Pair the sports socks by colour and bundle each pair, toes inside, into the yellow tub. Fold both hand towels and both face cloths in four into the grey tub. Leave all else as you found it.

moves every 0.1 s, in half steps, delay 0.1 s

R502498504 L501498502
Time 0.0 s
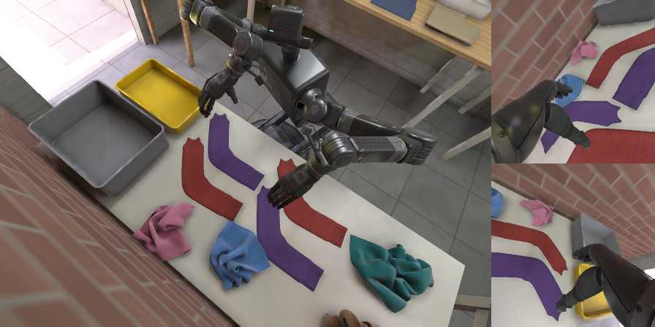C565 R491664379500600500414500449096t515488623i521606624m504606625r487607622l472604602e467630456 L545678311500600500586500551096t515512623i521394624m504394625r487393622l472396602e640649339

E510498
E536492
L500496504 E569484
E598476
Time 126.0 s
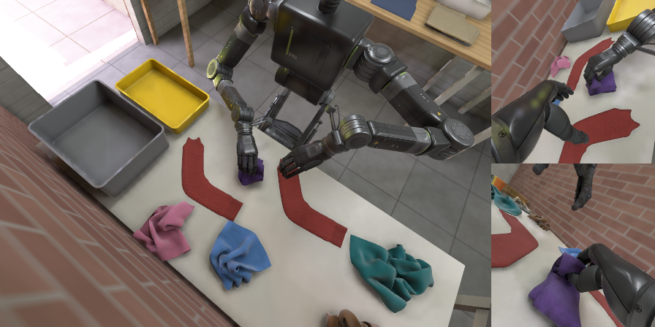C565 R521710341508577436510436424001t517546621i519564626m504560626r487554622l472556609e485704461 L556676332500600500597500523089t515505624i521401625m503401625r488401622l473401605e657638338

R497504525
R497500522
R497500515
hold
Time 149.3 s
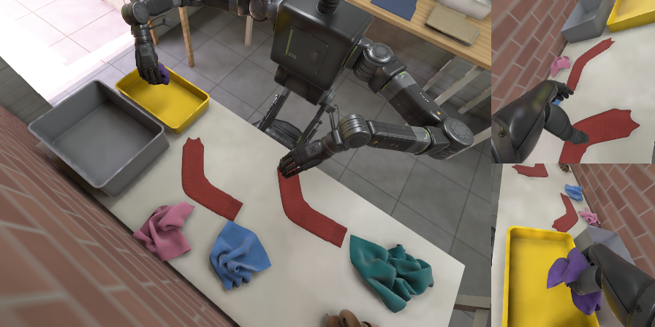C565 R422686431500600500524500403012t515532625i521560625m504559626r488554622l472556609e457649516 L556676332500600500597500523089t515505624i521401625m503401625r488401622l473401605e657638338

R457530536500508500500
R459550535m500498499l500499500
R461564531501506502500
R470568523
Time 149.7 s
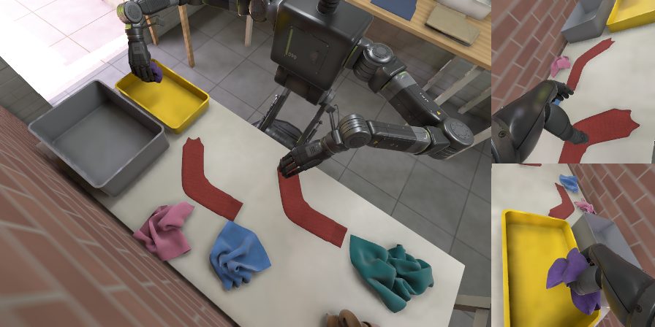C565 R413692438500600500519500402012t515532625i521560626m504559626r488554622l472556609e458649517 L556676332500600500597500523089t515505624i521401625m503401625r488401622l473401605e657638338

R480560516
R491546507
R498536501
R503530500
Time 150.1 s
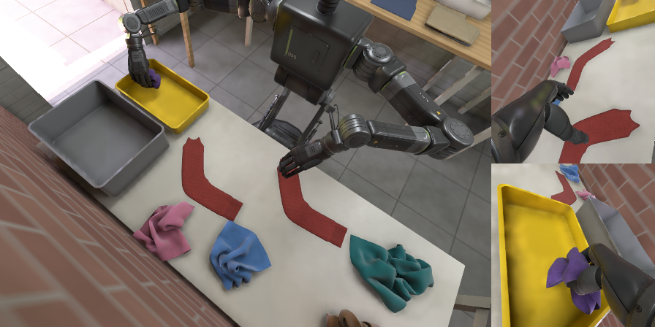C565 R408705442500600500517500401012t515532625i521560626m504559625r488554622l472555609e458654515 L556676333500600500597500523089t515505624i521401625m503401625r488401622l473401605e657638338

R503528500
R502526499500502500500
R502526499
R502522499e500504497
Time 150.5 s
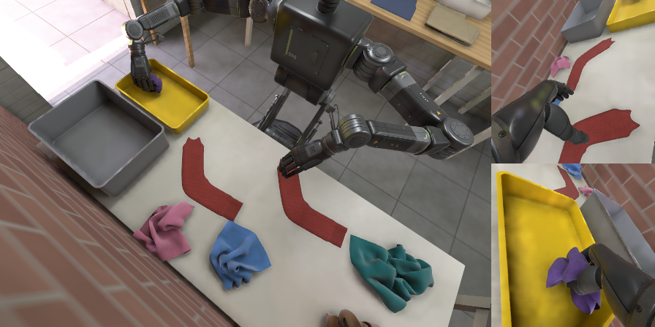C565 R408712442500600500516500401012t515532625i521560626m504559625r488554622l472555609e459657515 L556676332500600500597500523089t515505624i521401625m503401625r488401622l473401605e657638338

R502518499
R502510499
R503508500
hold
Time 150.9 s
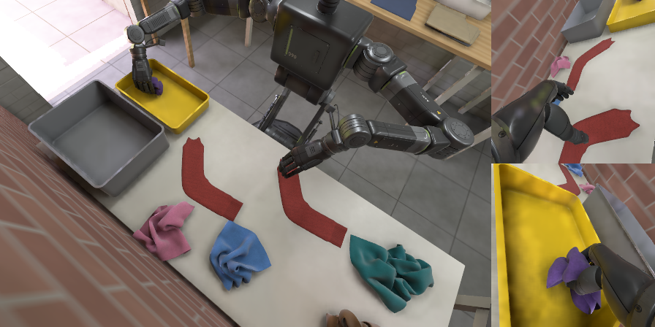C565 R408716442500600500516500401012t515532625i521560626m504559625r488554622l472555609e459658514 L556676332500600500597500523089t515505624i521401625m503401625r488401622l473401605e657638338

hold
R502500499
hold
Rm500499500
Rt500503499i500499500r500501500l500502500
Rt500501499i500501500m500502500r500505500l500506500
Rt500499499i500502499m500503499r500508500l499508500
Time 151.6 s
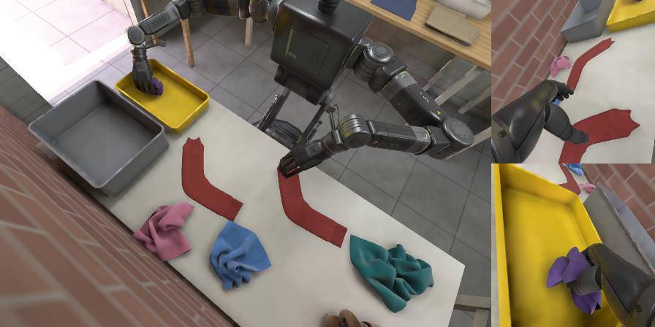C565 R408717442500600500516500401012t515532625i521560626m504559626r488555622l472556609e459659514 L556676333500600500597500523089t515505624i521401625m503401625r488401622l473401605e657638338

Rr500507499l500507500
Rm500502500
Rt501499500i500503500m500503501r500504500l501504500
Rt501498500i500504501
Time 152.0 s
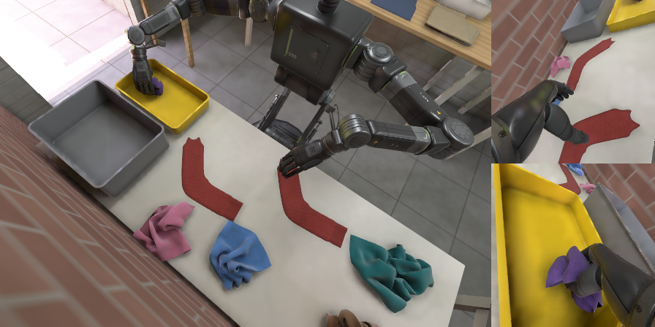C565 R408717442500600500516500401017t515530624i521562625m504562625r488563621l472565609e459659514 L556676333500600500597500523089t515505624i521401625m503401625r488401622l473401605e657638338

Rt501497500i500505500m500503500r500503500l500503500
Rt500496500i500505500m500504500r500503500l500503500
Rt500496500i500505500m500503500l500503500
Ri500501500
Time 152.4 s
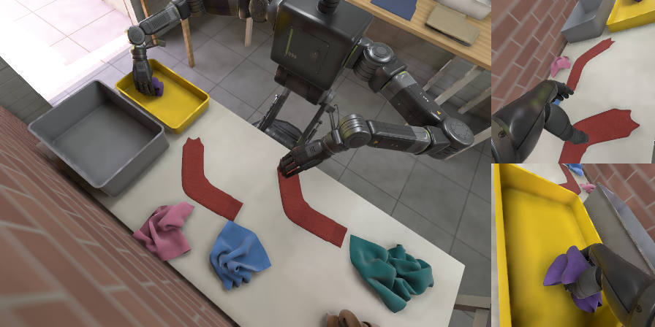C565 R408717442500600500516500401026t515526624i521568625m504567625r488567622l472569609e459659514 L556676333500600500597500523089t515505624i521401625m503401625r488401622l473401605e657638338

Rt500497500i500501500m500503500r500503500l500503500
hold
Ri500502500m500503500r500503500l500503500
Rt500498500i500503500m500504500r500504500l500504500
Rt500498500m500503500r500503500l500503500
hold
Rt500498500i500502500m500502500r500502500l500502500
Rt500497500i500503500m500503500r500503500l500503500
Rr500502500
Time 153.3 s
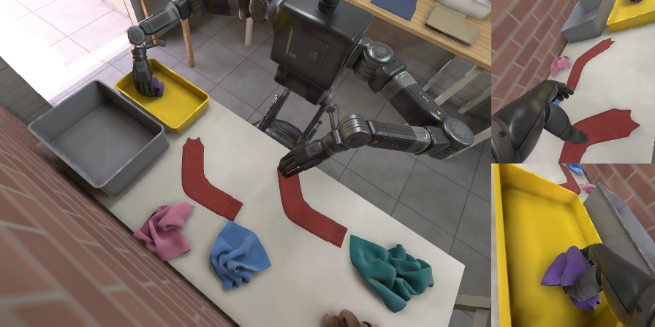C565 R408717442500600500516500401038t515521624i521573625m504573625r488574622l472576609e459659514 L556676332500600500597500523089t515505624i521401625m503401625r488401622l473401605e657638338

hold
Rt500498500i500502500m500502500r500502500l500502500
Rt500497500i500503500m500503500r500503500l500503500
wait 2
Rt500498500i500502500m500502500r500502500l500502500
Rt500497500i500503500m500503500r500503500l500503500
Rl500502500
Rr500501500
Rt500498500i500502500m500502500r500502500l500502500
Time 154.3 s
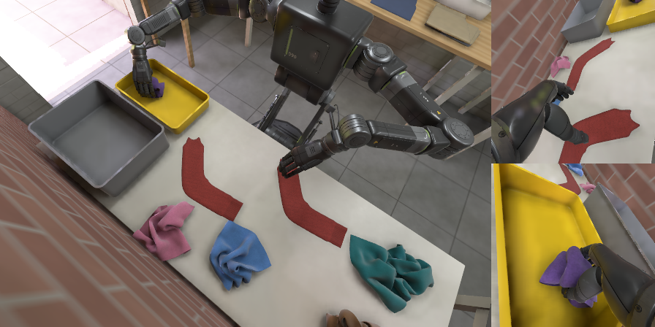C565 R408717442500600500516500401053t515513624i521581625m504581625r487581622l472584609e459659514 L556676333500600500597500523089t515505624i521401625m503401625r488401622l473401605e657638338

Rt500497500i500503500m500503500r500503500l500503500
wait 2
Rt500498500i500502500m500502500r500502500l500501500
Rt500497500i500503500m500503500r500503500l500502500
Rr500502500l500502500
hold
Rt500497500i500502500m500503500r500502500l500502500
Rt500497500i500503500m500503500r500503500l500502499
hold
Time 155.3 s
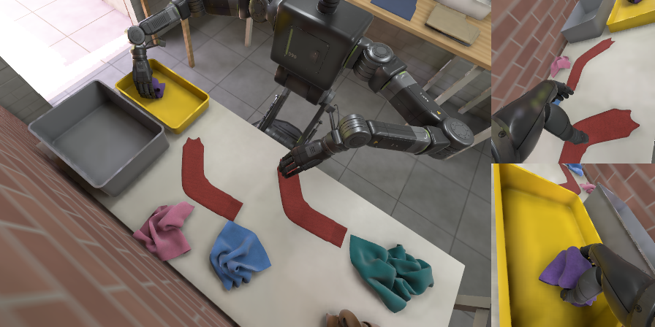C565 R408717442500600500516500401065t515507625i521587625m504587625r487587622l472590609e459659514 L556676332500600500597500523089t515505624i521401625m503401625r488401622l473401605e657638338

hold
Rt500497500i500502500m500503500r500502500l500505498
Ri500503500m500503500r500503500l499506498
hold
hold
